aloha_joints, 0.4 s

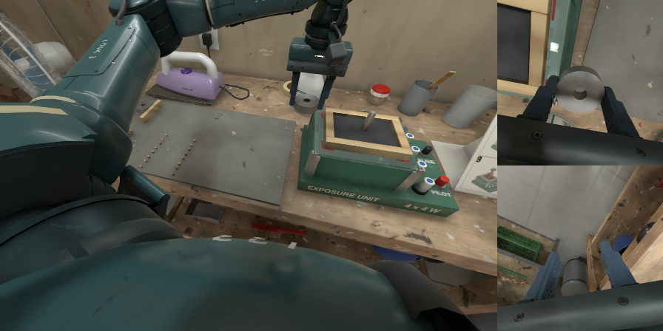R joints 104 92 -83 131 -77 106 -109, 289 -366 163, 1 -1 -100, 49 87 -1, 50. L joints 101 37 -88 88 -81 99 -106, 502 177 173, 0 0 -100, -37 93 0, 54. Torso joints 386. Base. Head 36 50. Camera 92 45 429, 52 38 -77, 59 -81 0
[1.766, 0.640, -1.538, 1.537, -1.416, 1.728, -1.850, 0.49, 1.809, 1.601, -1.446, 2.295, -1.346, 1.847, -1.909, 0.46, 0.386, 0.000, 0.000, 0.000, 0.628, 0.874]

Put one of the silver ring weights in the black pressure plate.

[1.821, 0.341, -1.524, 1.277, -1.378, 1.758, -1.793, 0.40, 1.809, 1.603, -1.446, 2.295, -1.345, 1.847, -1.910, 0.46, 0.386, 0.000, 0.000, 0.000, 0.625, 0.874]
